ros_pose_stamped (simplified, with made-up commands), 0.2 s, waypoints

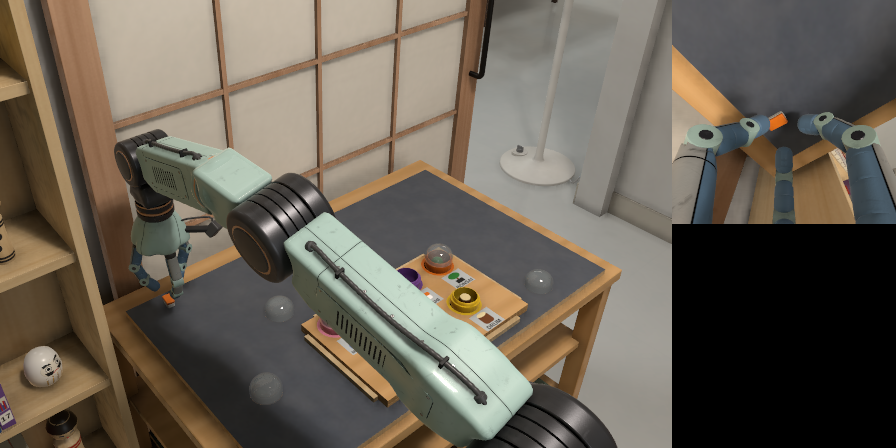R 10 -701 70, 0 0 -100, 93 38 0, 32, tips 0 -24 147, 21 12 147, -21 12 147. Base. Camera 386 196 861, -52 -62 -58, -76 64 0
pose: {position: {x: 0.0096, y: -0.7012, z: 0.0703}, orientation: {x: 0.558, y: 0.830, z: -0.002, w: 0.000}}
gripper: {position: 0.0318}
thumb: {thumb_x: 0.0000, thumb_y: -0.0239, thumb_z: 0.1466}
index: {index_x: 0.0207, index_y: 0.0117, index_z: 0.1468}
middle: {middle_x: -0.0207, middle_y: 0.0120, middle_z: 0.1468}
base: {forward: 0.0000, left: 0.0000, turn_left: 0.000}

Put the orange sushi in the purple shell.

pose: {position: {x: 0.0093, y: -0.7020, z: 0.0669}, orientation: {x: 0.556, y: 0.831, z: -0.003, w: 0.003}}
gripper: {position: 0.0319}
thumb: {thumb_x: 0.0000, thumb_y: -0.0240, thumb_z: 0.1466}
index: {index_x: 0.0208, index_y: 0.0118, index_z: 0.1468}
middle: {middle_x: -0.0207, middle_y: 0.0121, middle_z: 0.1468}
base: {forward: -0.0003, left: 0.0000, turn_left: 0.000}
